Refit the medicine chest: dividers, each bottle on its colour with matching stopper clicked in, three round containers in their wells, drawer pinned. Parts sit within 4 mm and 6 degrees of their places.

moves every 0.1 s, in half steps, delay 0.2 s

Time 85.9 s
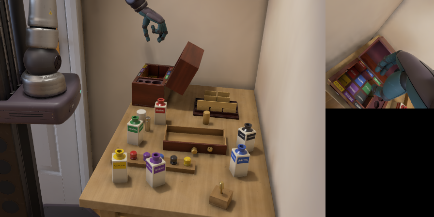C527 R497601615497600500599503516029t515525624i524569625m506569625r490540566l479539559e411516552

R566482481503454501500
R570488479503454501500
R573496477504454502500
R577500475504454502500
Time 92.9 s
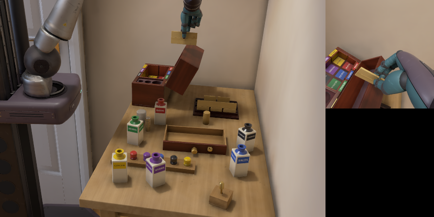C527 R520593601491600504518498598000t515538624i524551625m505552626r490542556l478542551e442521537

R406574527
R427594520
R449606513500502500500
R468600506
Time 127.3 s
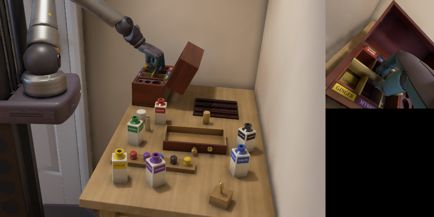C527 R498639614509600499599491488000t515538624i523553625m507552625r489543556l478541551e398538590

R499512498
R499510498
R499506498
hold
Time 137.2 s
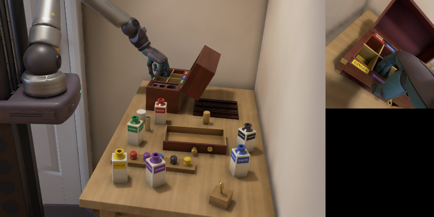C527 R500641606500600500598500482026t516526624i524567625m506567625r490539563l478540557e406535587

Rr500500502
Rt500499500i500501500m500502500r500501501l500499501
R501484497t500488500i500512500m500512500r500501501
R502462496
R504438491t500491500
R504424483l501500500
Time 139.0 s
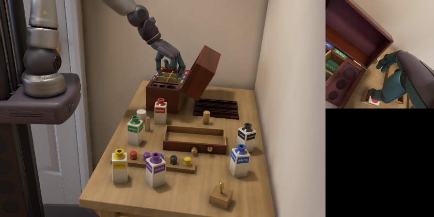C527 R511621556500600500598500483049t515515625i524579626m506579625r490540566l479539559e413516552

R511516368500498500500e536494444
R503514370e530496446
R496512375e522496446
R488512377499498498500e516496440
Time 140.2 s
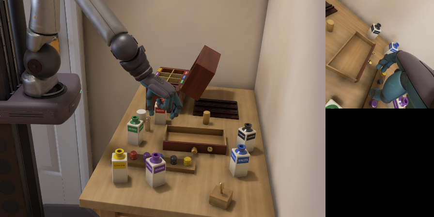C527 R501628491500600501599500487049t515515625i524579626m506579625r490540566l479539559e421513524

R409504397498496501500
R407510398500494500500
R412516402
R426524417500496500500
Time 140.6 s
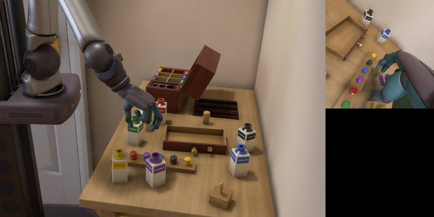C527 R485628473500600500599500489049t515515625i524579626m506579625r490540566l479539559e420514520

R444528438
R469522465
hold
hold
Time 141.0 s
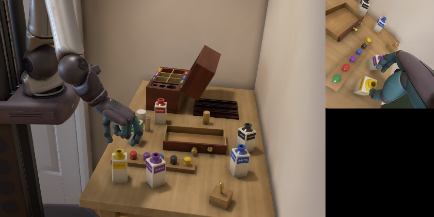C527 R475633461501600500600500491049t515515625i524579626m506579625r490540566l479539559e424515513

hold
R498500501
hold
R498508501t500506500i500495500m500495500
R498522501
R498536501t500506500i500495500
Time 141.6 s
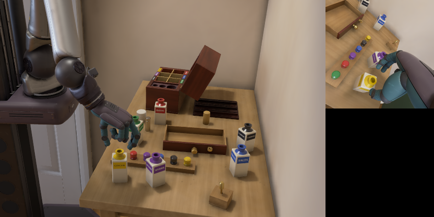C527 R474633460500600500600500491049t515515625i524579626m506579625r490540566l479539559e424516512

R500542500t500505500i500495500m500495500
R500534500t500504500i500494500
R500520500t500504500i500494500m500496500
Rt500504500i500494500m500495500
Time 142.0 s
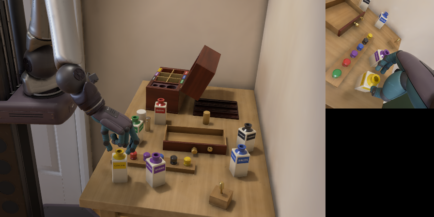C527 R474639461500600500600500491035t515522625i524572626m506572625r490540566l479539559e428518508

Rt500505500i500494500
Rt500505500i500494500m500495500
Rt500505500i500494500m500495500
Rt499505500i500494500m500495500
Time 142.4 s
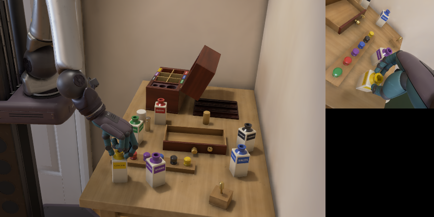C527 R474641461500600500600500491023t516527625i524564626m506567625r490540566l479539559e429518507

Rt499502500i500499500m500495500
Rt500500499m500495500
Rt500506498i499495498m500499499
Rt501513497i499492498m500497498r500500498l500500498
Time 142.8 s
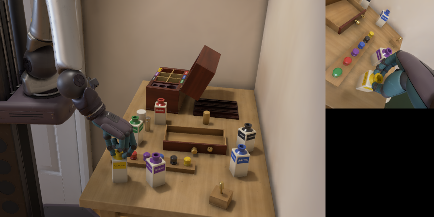C527 R475641461500600500600500491017t515529625i524561626m506562626r490540566l479539559e429518507

Rt501517496i499491498m500496498r500500497
Rm500495498l501500497
Rt502514496r500500497
R498494501i498492497m500494497r500500497l501501498
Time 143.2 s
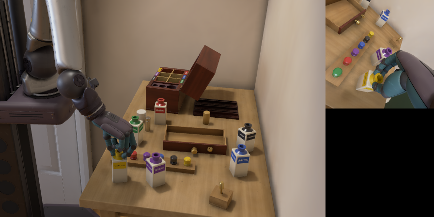C527 R474641461500600500600500491014t515531625i524560626m506562625r491540564l479539558e429518507

R498484501l500500498
R498476501r500500497l500500498
R498472501
R498474501r499500497l500501498
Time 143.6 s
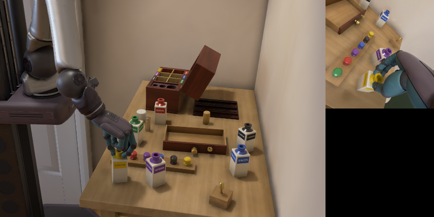C527 R474640461500600500600500491014t515531625i524560626m506562625r491540561l479539555e428517509

Rt503516495i498491497m499493497r499501498l500501498
Rt503518495i498490497m499492497
Rt503519493i498489496r500501499l500501499
R499498498r500501499l500501499
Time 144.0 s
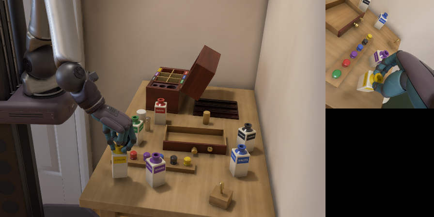C527 R474636461500600500600500491014t515532625i524560626m506561625r490540558l479540552e426516511

hold
R500494500t503518494r500501499l500501499
R504476510
R511454521
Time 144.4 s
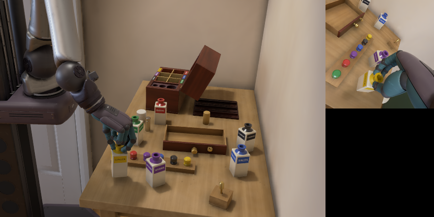C527 R474636461500600500600500491013t515532624i525559626m506561625r490541557l478541551e426516511

R527438547500502500500t504518494r500502499
R542432570500506500500
R554434589500508500500
R561440596500508500500
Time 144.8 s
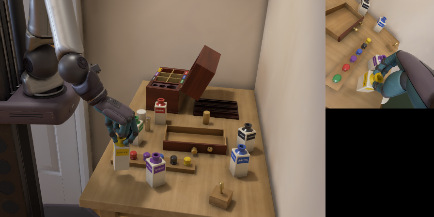C527 R478628465500600500600500490013t515532624i525559626m506561625r490543556l478542551e418513519

R564448601500508500500
R565454603500508500500
R566456605502510499500
R566458605501510497500
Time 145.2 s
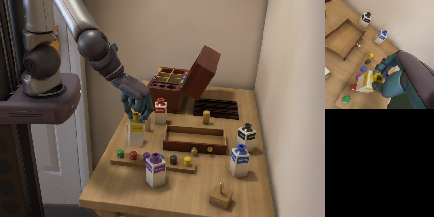C527 R488619482500600500599500486013t515532624i525560626m506561625r490543555l478542551e407512528

R565462606501510497500i497488495
R561464608501510497500
R559466612502510499500
R554468615502510499500
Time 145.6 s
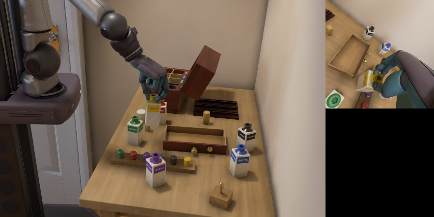C527 R500612501500600500598500481013t515532624i525559626m506561625r490543555l478542551e403512529

R550472615502510499500
R543474617502510499500
R537478621502510499500
R532480624501512497500
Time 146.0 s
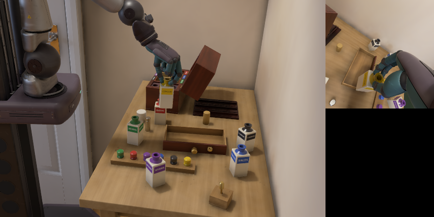C527 R510607521500600500597500476013t515532624i525559625m506561625r490543555l478542551e405512528

R524482627501512497500
R518484626502512499500
R509488627502510499500
R503490628502510499500
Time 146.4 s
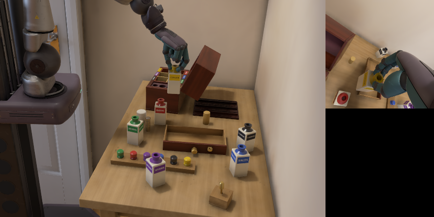C527 R516603546501600500595499469013t515532624i525559625m506561625r490543555l478542551e412512529

R497494630502510499500
R492496629502510499500
R486500627502510499500
R482502628502510499500
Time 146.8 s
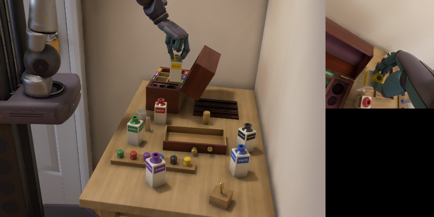C527 R516602566501600501593499464013t515532624i525559625m506561625r490543555l478542551e421514532

R479504627500510500500
R479508627500508500500
R481512626502508499500
R481518623502508499500
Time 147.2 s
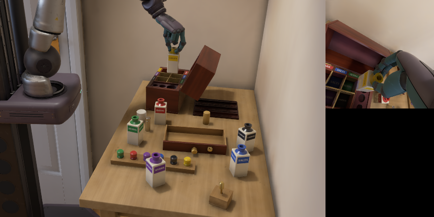C527 R514603588501600501591499458013t515532624i525559625m506561625r490543555l478542551e430517541

R481528616502508499500
R482538602500508500500
R486544571
R491544539
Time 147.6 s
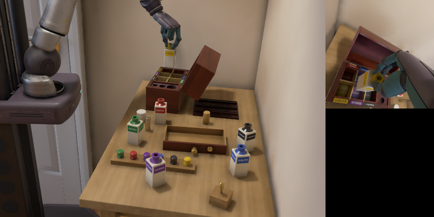C527 R511607610502600501589499454013t515532624i525559625m506561625r490543555l478542551e439523553

R497530514502502499500
R497514502
R497502499
hold
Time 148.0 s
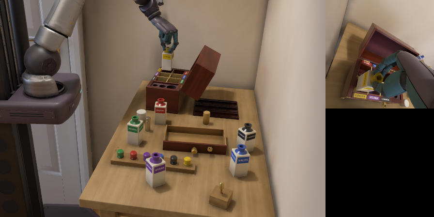C527 R510614617502600501588499452013t515532624i525559625m506561625r490543555l478542551e442526558

hold
Rt504518494i496487495m500492496
R498502497496502500500
R498504497493502500500
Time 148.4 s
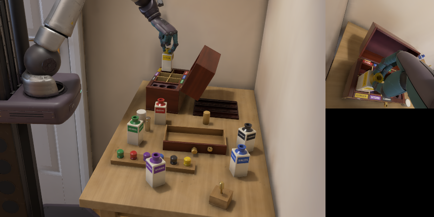C527 R510615618502600501587499451013t515532624i525559625m506561625r490543555l478542551e442526558

R497508499
R497510499497502499500
R498512497
R498512497
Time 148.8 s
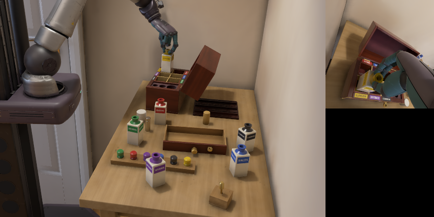C527 R510616618502600498587497451013t516532624i524560625m506560624r490543555l478542551e443527560

R498512497
R498510497
R498510497
R498510497t502519494i498487496m500493497
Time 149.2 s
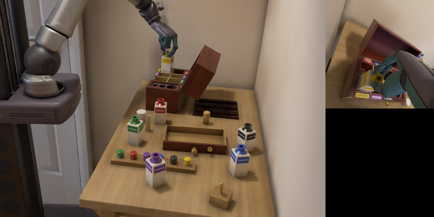C527 R510619617502600498587497450013t516532624i524560625m506560624r490543555l478542551e443528561

R499512498
R499512498
R499510498
R498510497
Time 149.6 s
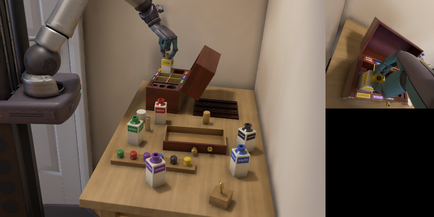C527 R510622617502600498587497450013t515532624i524559626m506560624r490543555l478542551e444529562

R498510497
R498512497
R496512498
R496512498
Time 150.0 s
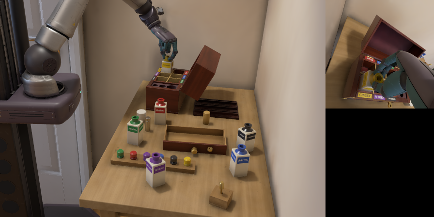C527 R510623617502600498587497450013t515532624i524559626m506560624r490543555l478542551e445529562

R497510499
R499510498
R499510498
R498512497
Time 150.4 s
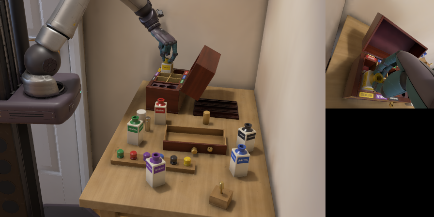C527 R510626617502600498587497450013t515532624i524559626m506560624r490543555l478542551e445530563

R498510497
R499510498
hold
R499498498
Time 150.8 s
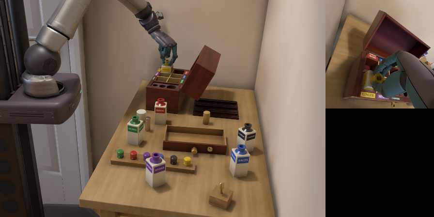C527 R510628617502600498587497450013t515532624i524559626m506560624r490543555l478542551e446531564

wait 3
R496498498
hold
Rt502516495i497489496m500495498
Rt501507498i499495498m500498499
Rt500499500i500501500m500501500
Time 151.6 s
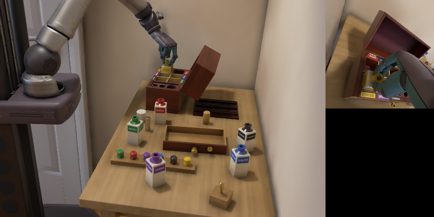C527 R510628617502600498587497450013t515532624i524559626m506561624r490543555l478542551e446531564

Rt500497500i500503500m500502500
Rt500495500i500504500m500504500
Rt500493500i500509499m500507500r500498504l500498503
Rt500496500i499509499m501508500l500499503
R499498498i499505500m501504501r500498507l501498506
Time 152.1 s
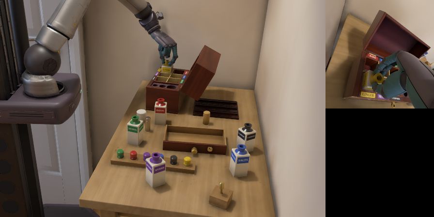C527 R510628617502600498587497450021t515528624i524563626m506564625r490543556l478542551e446531564

Rt500501500i499500500m501500500r500500504l500500503
Ri500498500m500498500r500500503l500500503
Rr500500502l500500502
hold
